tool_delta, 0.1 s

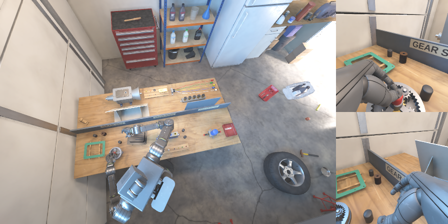R -383 1245 245, -44 78 -45, -72 0 69, 30, tips 13 10 105, 12 69 106, 5 36 62, -9 33 56, -18 32 50. L -496 1332 72, 22 74 64, 94 1 -34, 0, tips 19 -34 103, 14 -48 105, 5 -37 63, -8 -34 56, -17 -33 50. Base. Camera 1447, 4 93 37, 100 -4 0

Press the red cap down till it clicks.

R500502500500500500499t500500500i500500500m500500500r500500500l500500500 L501499501500500500500t495495499i501508497m500500497r500500497l500500498 B500500500
